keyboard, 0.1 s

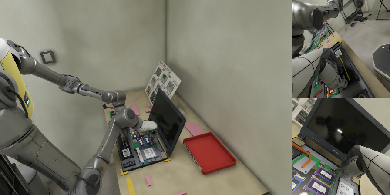R -8 702 726, 10 99 3, 95 -10 29, 0, tips 18 45 134, 18 56 135, 7 48 68, -12 46 60. L -178 723 776, 1 100 -1, -29 1 96, 29, tips 13 -20 134, 16 -82 136, 7 -47 80, -11 -44 71. Base. Camera 1602, -3 52 86, 100 6 0

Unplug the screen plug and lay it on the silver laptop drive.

R> a2 f1 s16 L> x2
